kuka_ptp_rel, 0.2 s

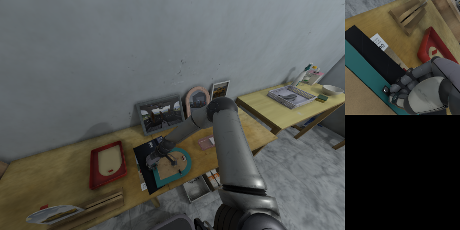R joints 110 27 28 106 6 -13 -107, 411 -33 30, 1 0 -100, 4 100 0, 0, tips 12 33 104, 19 44 104, 4 44 104, -8 34 52. Torso joints 746. Base. Head -22 44. Camera 125 -32 683, 67 -27 -69, -37 -93 0

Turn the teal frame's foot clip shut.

PTP_REL {A1 0.01, A2 2.16, A3 0.48, A4 3.30, A5 2.25, A6 7.16, A7 2.65}
SET_ring({ring_x 0.0, ring_y 0.0, ring_z -1.5})
